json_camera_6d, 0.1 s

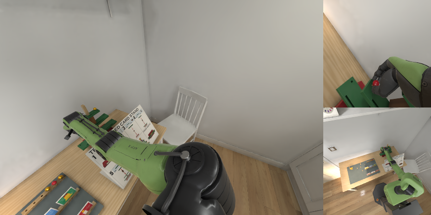R -543 162 705, -1 56 83, -97 -21 13, 13, tips 14 31 124, 24 58 125, 6 59 125, -10 43 56. Base. Head -60 39. Camera 736, 0 -78 -63
{"arm": {"position": [-0.543, 0.162, 0.705], "rotation": [-0.245, 0.801, -0.546, -0.970, -0.207, 0.131], "gripper": 0.013, "thumb": [0.014, 0.031, 0.124], "index": [0.024, 0.058, 0.125], "middle": [0.006, 0.059, 0.125], "ring": [-0.010, 0.043, 0.056]}, "base": [0.000, 0.000, 0.000], "head": [-1.053, 0.677]}

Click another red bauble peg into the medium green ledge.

{"arm": {"position": [-0.542, 0.166, 0.708], "rotation": [-0.242, 0.798, -0.553, -0.970, -0.200, 0.136], "gripper": 0.000, "thumb": [0.017, 0.039, 0.122], "index": [0.023, 0.052, 0.123], "middle": [0.006, 0.055, 0.123], "ring": [-0.010, 0.043, 0.056]}, "base": [0.000, 0.000, 0.000], "head": [-1.051, 0.677]}
